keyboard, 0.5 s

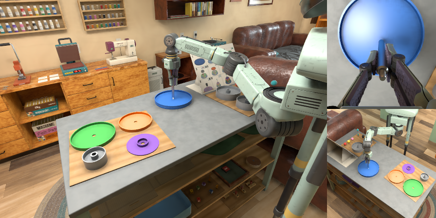R 35 395 1044, 0 100 0, 78 0 62, 14. Base. Camera 521, -3 48 87, 100 6 0

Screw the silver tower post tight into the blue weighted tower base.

> f8 x13
